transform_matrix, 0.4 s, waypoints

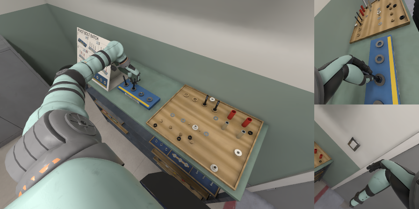R 405 -350 507, 0 0 -100, 100 0 0, 81, tips 13 -10 103, 18 89 104, 3 90 105. L 440 562 76, -19 13 -97, -64 73 23, 2, tips 13 -33 104, 20 -48 105, 6 -47 105. Base. Head 40 47. Camera 98 52 582, 45 44 -77, 64 -76 -6
right matrix: 0.001 1.000 -0.003 0.405 1.000 -0.001 0.001 -0.350 0.001 -0.003 -1.000 0.507; gripper: 0.081; thumb: 0.013 -0.010 0.103; index: 0.018 0.089 0.104; middle: 0.003 0.090 0.105
left matrix: -0.741 -0.644 -0.190 0.440 -0.670 0.730 0.133 0.562 0.053 0.226 -0.973 0.076; gripper: 0.002; thumb: 0.013 -0.033 0.104; index: 0.020 -0.048 0.105; middle: 0.006 -0.047 0.105
base: 0.000 0.000 0.000
head: 0.702 0.819

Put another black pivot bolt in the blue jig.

right matrix: 0.001 1.000 -0.003 0.405 1.000 -0.001 0.003 -0.350 0.003 -0.003 -1.000 0.508
left matrix: -0.745 -0.667 -0.027 0.431 -0.668 0.744 0.039 0.567 -0.006 0.047 -0.999 0.074; gripper: 0.000; thumb: 0.013 -0.039 0.103; index: 0.019 -0.046 0.104; middle: 0.006 -0.045 0.104
